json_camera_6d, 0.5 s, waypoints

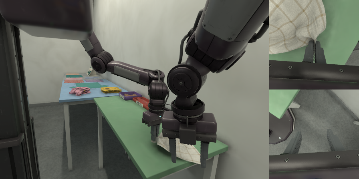R 135 175 347, 12 95 28, 93 -1 -36, 57. L 87 209 602, -3 98 21, -83 9 -54, 3. Base. Camera 365, 3 -98 -21
{"right": {"position": [0.135, 0.175, 0.347], "rotation": [0.340, -0.307, 0.889, 0.933, -0.012, -0.361], "gripper": 0.057}, "left": {"position": [0.087, 0.209, 0.602], "rotation": [0.550, 0.190, -0.813, -0.835, 0.089, -0.544], "gripper": 0.003}, "base": [0.000, 0.000, 0.000]}

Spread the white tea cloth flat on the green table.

{"right": {"position": [0.135, 0.175, 0.348], "rotation": [0.340, -0.307, 0.889, 0.932, -0.013, -0.361], "gripper": 0.057}, "left": {"position": [0.044, 0.203, 0.615], "rotation": [0.284, 0.212, -0.935, -0.958, 0.023, -0.285], "gripper": 0.005}, "base": [0.000, 0.000, 0.000]}
